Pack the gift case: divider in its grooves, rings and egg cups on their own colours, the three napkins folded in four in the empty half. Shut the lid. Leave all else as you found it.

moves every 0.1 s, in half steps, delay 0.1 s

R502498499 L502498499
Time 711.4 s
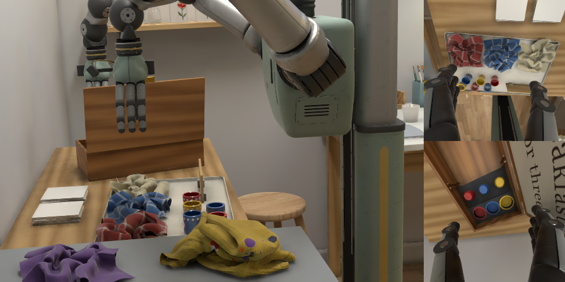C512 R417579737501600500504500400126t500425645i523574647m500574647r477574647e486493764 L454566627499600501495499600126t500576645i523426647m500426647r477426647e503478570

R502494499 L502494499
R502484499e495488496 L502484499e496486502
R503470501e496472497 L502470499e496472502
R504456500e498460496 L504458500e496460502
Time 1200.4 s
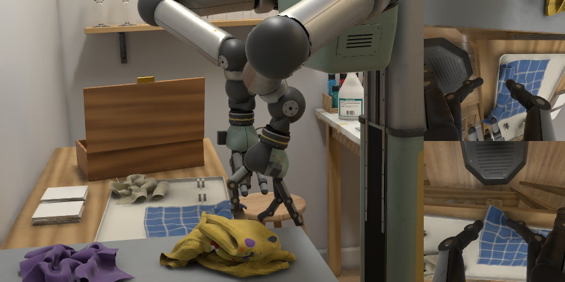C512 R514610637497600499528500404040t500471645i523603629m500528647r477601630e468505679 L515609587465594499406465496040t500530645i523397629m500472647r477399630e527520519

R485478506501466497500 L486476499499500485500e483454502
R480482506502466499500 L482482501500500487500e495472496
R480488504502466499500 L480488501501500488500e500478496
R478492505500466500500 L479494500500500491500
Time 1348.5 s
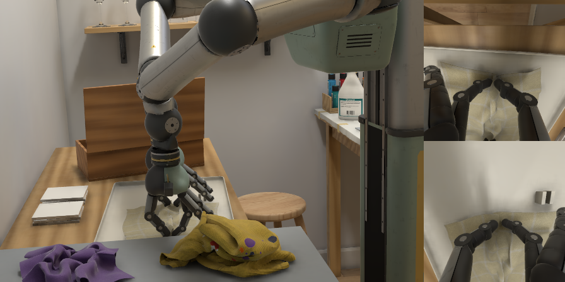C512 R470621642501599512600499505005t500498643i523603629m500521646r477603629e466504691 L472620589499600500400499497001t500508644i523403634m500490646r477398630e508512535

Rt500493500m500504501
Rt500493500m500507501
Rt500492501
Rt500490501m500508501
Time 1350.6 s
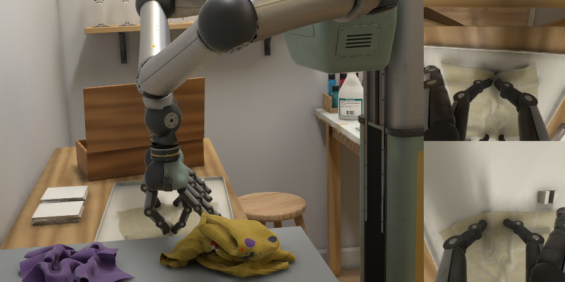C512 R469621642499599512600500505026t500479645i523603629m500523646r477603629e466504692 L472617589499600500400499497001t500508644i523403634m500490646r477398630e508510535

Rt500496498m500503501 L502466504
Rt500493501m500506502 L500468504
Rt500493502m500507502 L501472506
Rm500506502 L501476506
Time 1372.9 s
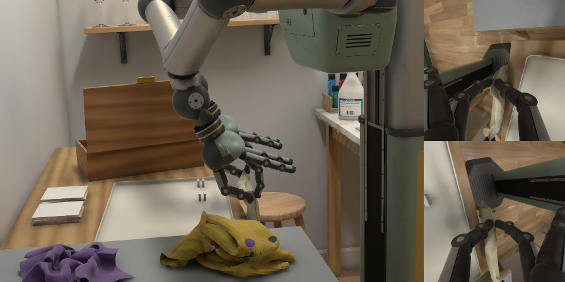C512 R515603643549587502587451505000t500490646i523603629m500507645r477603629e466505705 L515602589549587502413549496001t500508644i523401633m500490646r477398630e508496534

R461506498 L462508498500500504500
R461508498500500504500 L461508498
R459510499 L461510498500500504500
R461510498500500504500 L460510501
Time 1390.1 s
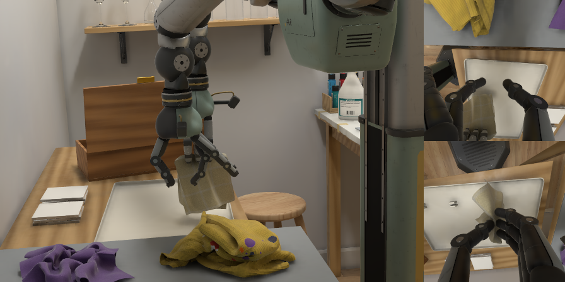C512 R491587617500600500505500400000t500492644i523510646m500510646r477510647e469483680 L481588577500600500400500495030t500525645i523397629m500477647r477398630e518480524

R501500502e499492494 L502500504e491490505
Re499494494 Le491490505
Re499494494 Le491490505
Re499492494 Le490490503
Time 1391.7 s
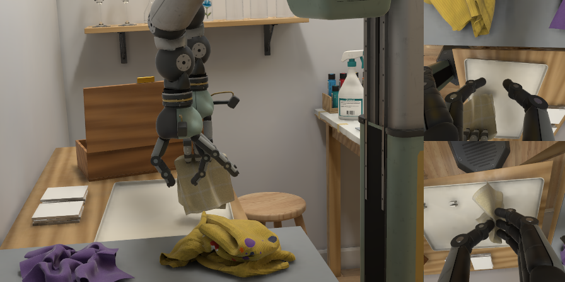C512 R491587617501600500505500400000t500491644i523510646m500510646r477510647e469473675 L481588577500600500400500495030t500525645i523397629m500477647r477398630e512469529

R502496504e501496497 Le499496503
hold
hold
hold
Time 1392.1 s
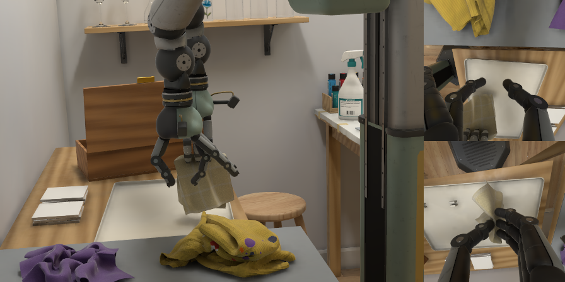C512 R491587617500600500505500400000t500492644i523510646m500510646r477510647e469472675 L481588577500600500400500495030t500525645i523397629m500477647r477398630e512468529

hold
hold
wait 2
R504498512500494500500
R507498521500488500500
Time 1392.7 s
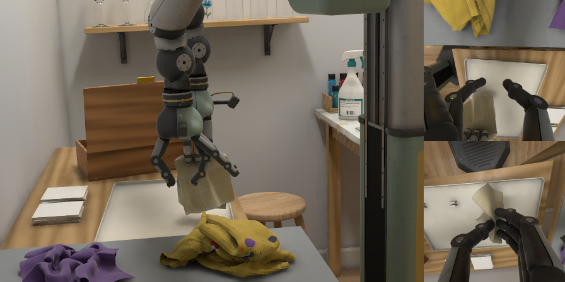C512 R491587617500600500505500400000t500492644i523510646m500510646r477510647e469472675 L481588577500600500400500495030t500525645i523397629m500477647r477398630e512468529

R513498536500480500500
R516498551501472502500
R519498560501466502500
R519500565500464500500
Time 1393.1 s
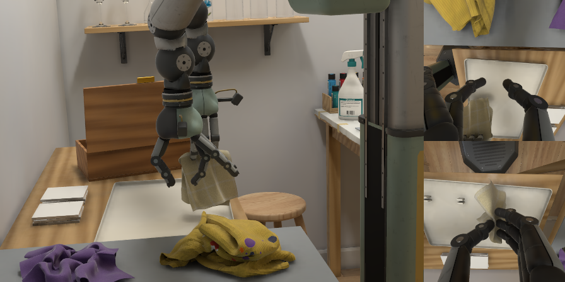C512 R493586626500600500523500403000t500491644i523510646m500510646r477510647e468471679 L481588577500600500400500495030t500525645i523397629m500477647r477398630e512468529

R522500566500462500500
R521498564500462500500e494482535
R521498564500464500500
R520500562500464500500e494500548
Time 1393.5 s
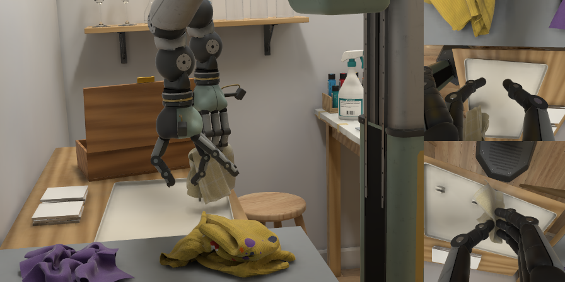C512 R497586640500600500549500413000t500491644i523510646m500509646r477510647e466468687 L481588577500600500400500495030t500525645i523397629m500477647r477398630e512468529

R521500564502464499500e495518562
R521500564502464499500e497524567
R520500567500464500500e503530578
R519502569501464502500e505534586
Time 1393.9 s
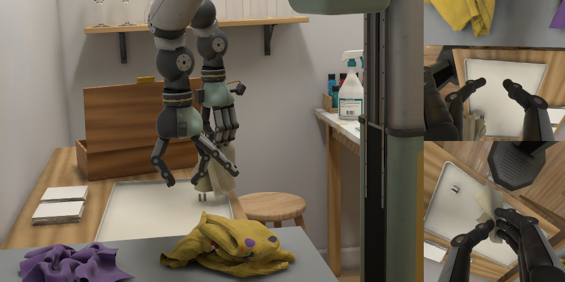C512 R502587653501600500571499429000t500491644i523510646m500509646r477510647e465470699 L481588577500600500400500495030t500525645i523397629m500477647r477398630e512468529

R519504569501466502500e511534585
R519504569500466500500e520532592
R517504570500466500500e529534600
R515506571501466502500e532528598
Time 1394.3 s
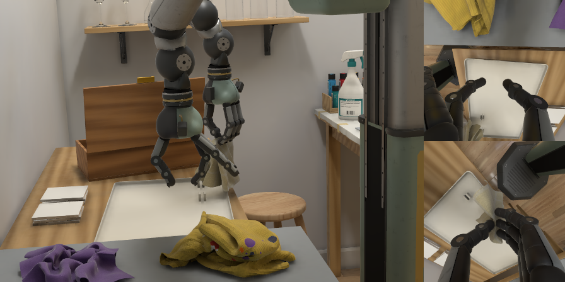C512 R505587668501600500587499450000t500491644i523510646m500509646r477510647e468477718 L481588577500600500400500495030t500525645i523397629m500477647r477398630e512468529

R517506570501468502500e539524597
R517504570501468502500e548520597 L503498501
R517506570502466499500e556516600
R517506570502466499500e562508594
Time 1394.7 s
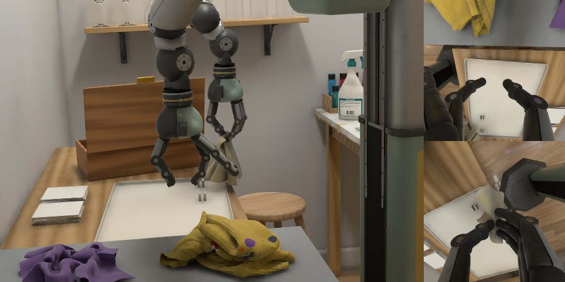C512 R509589683500600500596500473000t500491644i523510646m500509646r477510647e477483740 L481588577500600500400500495030t500525645i523397629m500477647r477398630e512468529

R515506571501466502500e570500596
R516504568501468502500e577498593
R516504568500468500500
R517506570500468500500
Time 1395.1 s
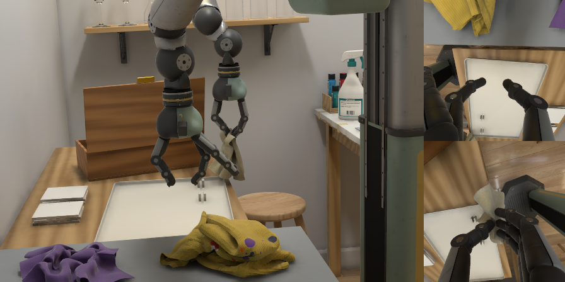C512 R512590698500600500600500497000t500491644i523510646m500509646r477510647e492484761 L481588577500600500400500495030t500525645i523397629m500477647r477398630e512468529

R514504572500470500500
R509502572500476500500
R506500574500482500500
R502500576501484502500
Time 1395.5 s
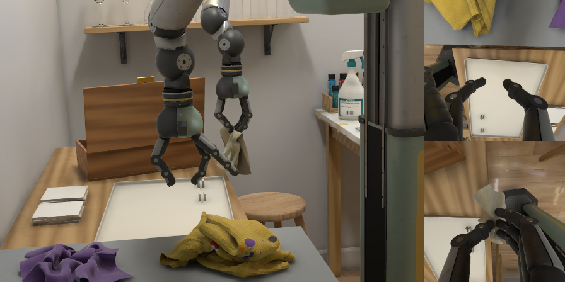C512 R514591714501600500599500517000t500491644i523510646m500509646r477510647e512478776 L481587577500600500400500495030t500525645i523397629m500477647r477398630e512468529

R499498575501486502500
R499498578500486500500
R501498574500488500500
R500498577500488500500
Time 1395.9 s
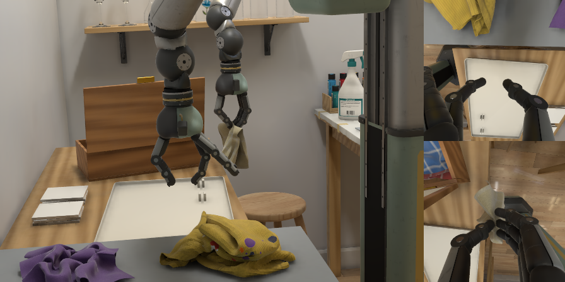C512 R513591731500600499596500527000t500491644i523510646m500509646r477510647e532471785 L481587577500600500400500495030t500525645i523397629m500477647r477398630e511468529

R499498575500488500500
R497494574503490501500
R491490573503494501500
R487486573500496500500
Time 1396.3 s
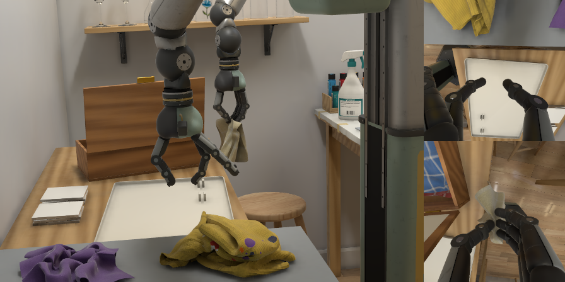C512 R513590747500600500594500534000t500491644i523510646m500509646r477510647e546465787 L481587577500600500400500495030t500525645i523397629m500477647r477398630e511468529

R483484570
R480482565
R472482558
R464482547
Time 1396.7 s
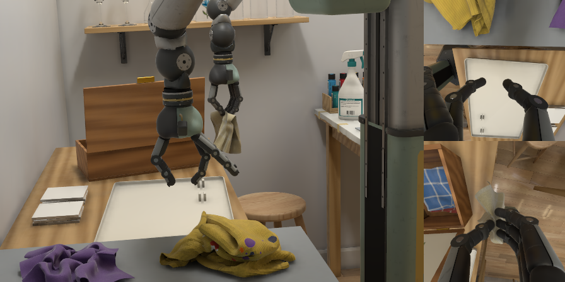C512 R508587762500600499593500536000t500491644i523510646m500509646r477510647e554461787 L481587577500600500400500495030t500525645i523397629m500477647r477398630e511468529

R455482535
R455484526
R465488519
R479490511
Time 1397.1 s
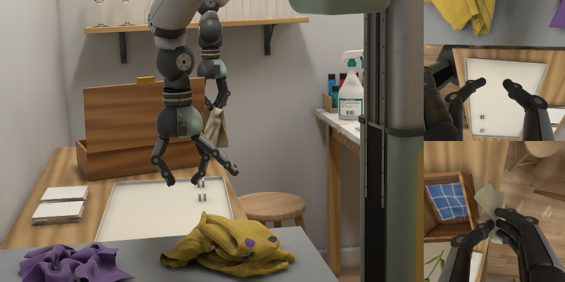C512 R498584770500600500593500536000t500491644i523510646m500509646r477510647e551462787 L481588577500600500400500495030t500525645i523397629m500477647r477398630e511468529

R493494504
hold
hold
hold
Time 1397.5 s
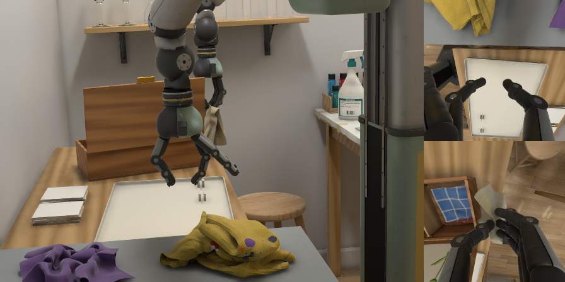C512 R496584771500600500593500536000t500491644i523510646m500509646r477510647e550462787 L481587577500600500400500495030t500525645i523397629m500477647r477398630e512468529

hold
hold
R501496497
R503496496
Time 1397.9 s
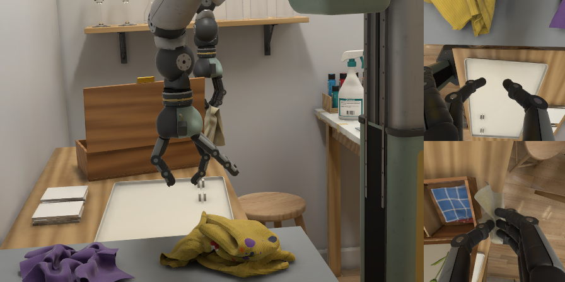C512 R496584771500600500593500536000t500491644i523510646m500509646r477510647e550462787 L481587577500600500400500495030t500525645i523397629m500477647r477398630e511468529

hold
hold
hold
hold
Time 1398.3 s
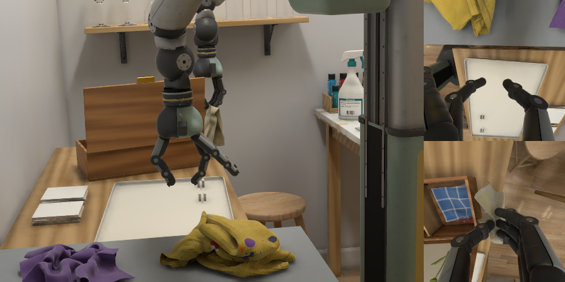C512 R496583771500600500593500536000t500491644i523510646m500509646r477510647e550462787 L481587577500600500400500495030t500525645i523397629m500477647r477398630e511468529

hold
hold
hold
hold
R501498497
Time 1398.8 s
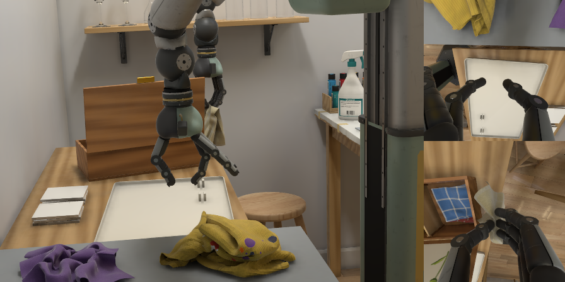C512 R496583771500600500593500536000t500491644i523510646m500509646r477510647e550462787 L481587577500600500400500495030t500525645i523397629m500477647r477398630e511468529

hold
hold
hold
hold
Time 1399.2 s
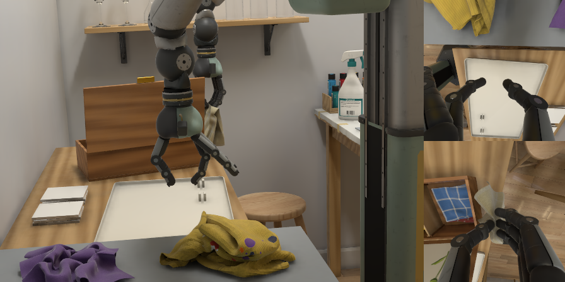C512 R496584771500600500593500536000t500491644i523510646m500509646r477510647e550462787 L481587577500600500400500495030t500525645i523397629m500477647r477398630e511468529

hold
hold
hold
hold
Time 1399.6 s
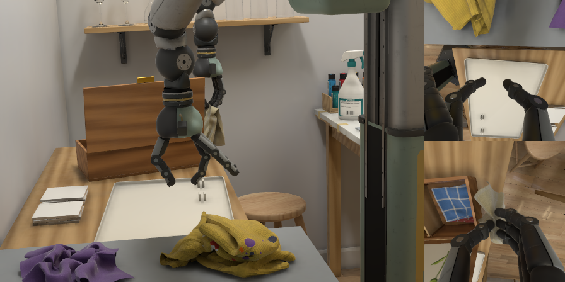C512 R496584771500600500593500536000t500491644i523510646m500509646r477510647e550462787 L481587577500600500400500495030t500525645i523397629m500477647r477398630e511468529

hold
R499502498
R495510496
R487518493
R481524490
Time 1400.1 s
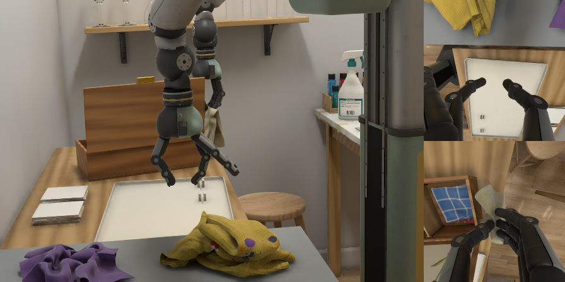C512 R495585770500600500593500536000t500491644i523510646m500509646r477510647e548463787 L481587577500600500400500495030t500525645i523397629m500477647r477398630e511468529

R475524486
R470520487
R465512485
R464506483
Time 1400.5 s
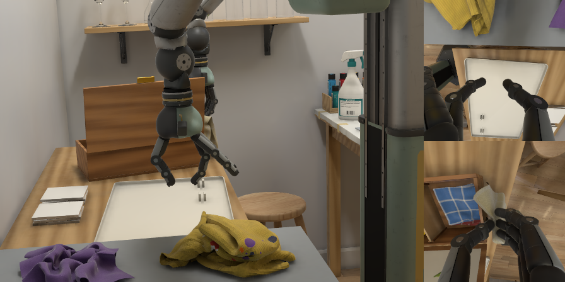C512 R489591768500600500593500536000t500491644i523510646m500509646r477510647e540466787 L481588577500600500400500495030t500525645i523397629m500477647r477398630e511468529

R461504482
R461504482
R461504482
R461506482
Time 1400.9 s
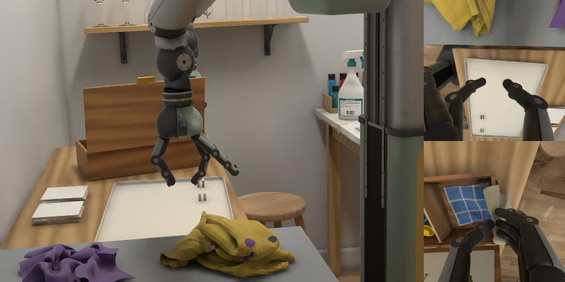C512 R480592765500600500593500536000t500491644i523510646m500509646r477510647e532469785 L481588577500600500400500495030t500525645i523397629m500477647r477398630e512468529

R464508483
R466510484
R467512486
R467512486
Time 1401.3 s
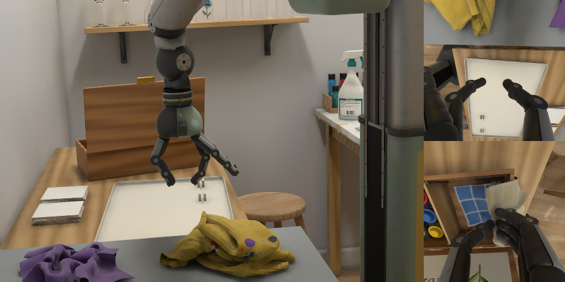C512 R472595761500600500593500536000t500491644i523510646m500509646r477510647e524472782 L481587577500600500400500495030t500525645i523397629m500477647r477398630e512468529

R470512487
R470514487e461510482
R473516487e460510481
R476514488
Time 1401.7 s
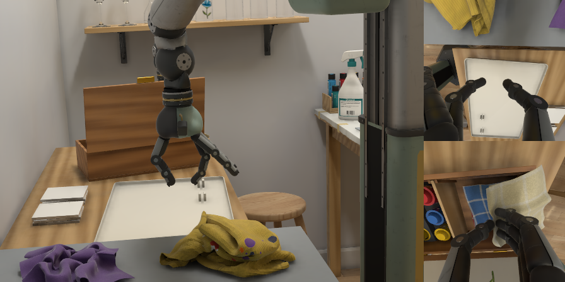C512 R464598759500600500593500536000t500491644i523510646m500509646r477510647e517475779 L481587577500600500400500495030t500525645i523397629m500477647r477398630e512468529

R490510494
hold
hold
R504496498
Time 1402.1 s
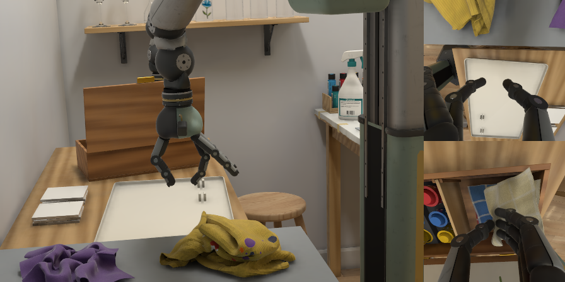C512 R462600758500600500593500536000t500491644i523510646m500509646r477510647e513476777 L481588577500600500400500495030t500525645i523397629m500477647r477398630e511468529

hold
hold
hold
R492506493
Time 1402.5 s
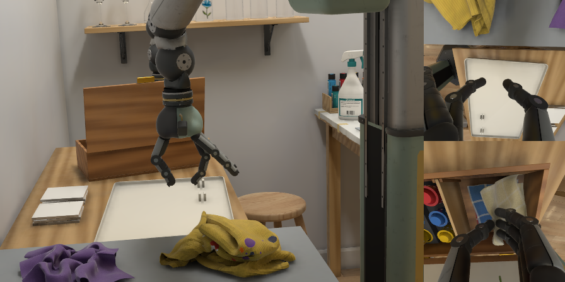C512 R462600758500600500593500536000t500491644i523510646m500509646r477510647e513476777 L481587577500600500400500495030t500525645i523397629m500477647r477398630e512468529

R483514489
R482518487
R482518487
R484518488
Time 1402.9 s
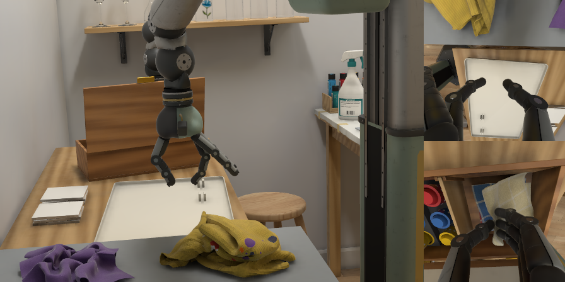C512 R458604756500600500593500536000t500491644i523510646m500509646r477510647e509478775 L481588577500600500400500495030t500525645i523397629m500477647r477398630e512468529

R489518488
R493518490
R494516492
R494514494
